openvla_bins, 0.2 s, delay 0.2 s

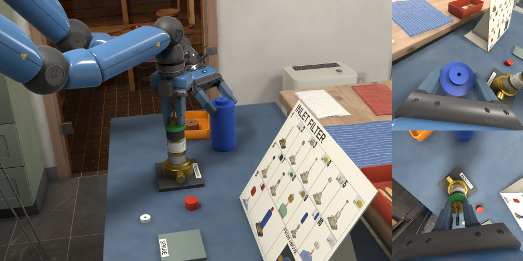R -55 -29 1284, 5 90 43, 93 11 -34, 27. L 74 -71 1442, 56 78 -27, -74 33 -59, 72. Base. Camera 695, -5 -90 -43

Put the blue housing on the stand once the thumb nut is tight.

128 128 128 128 128 128 113 128 128 128 128 128 128 182 128 128 128
